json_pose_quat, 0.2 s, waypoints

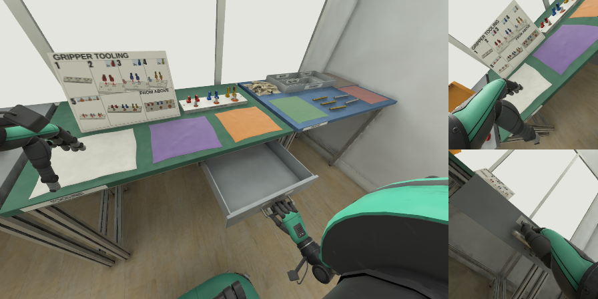R 283 -372 660, 80 0 -60, 60 4 80, 0, tips 57 99 78, 23 64 96, 5 57 95, -12 64 96, -31 61 69. L 499 172 971, 0 0 -100, -98 20 0, 96, tips 15 12 123, 21 -105 124, 4 -106 125, -12 -107 121, -27 -101 104. Base. Head -26 35. Camera 151 -38 1260, 63 -36 -69, -43 -90 7
{"right": {"position": [0.283, -0.372, 0.660], "rotation": [0.322, 0.622, 0.643, 0.308], "gripper": 0.000, "thumb": [0.057, 0.099, 0.078], "index": [0.023, 0.064, 0.096], "middle": [0.005, 0.057, 0.095], "ring": [-0.012, 0.064, 0.096], "little": [-0.031, 0.061, 0.069]}, "left": {"position": [0.499, 0.172, 0.971], "rotation": [0.000, -0.632, 0.775, 0.000], "gripper": 0.096, "thumb": [0.015, 0.012, 0.123], "index": [0.021, -0.105, 0.124], "middle": [0.004, -0.106, 0.125], "ring": [-0.012, -0.107, 0.121], "little": [-0.027, -0.101, 0.104]}, "base": [0.000, 0.000, 0.000], "head": [-0.452, 0.619]}

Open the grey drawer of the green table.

{"right": {"position": [0.279, -0.372, 0.658], "rotation": [0.318, 0.625, 0.640, 0.314], "index": [0.023, 0.063, 0.095], "middle": [0.005, 0.057, 0.094], "little": [-0.031, 0.059, 0.069]}, "left": {"ring": [-0.012, -0.107, 0.122], "little": [-0.028, -0.104, 0.102]}}
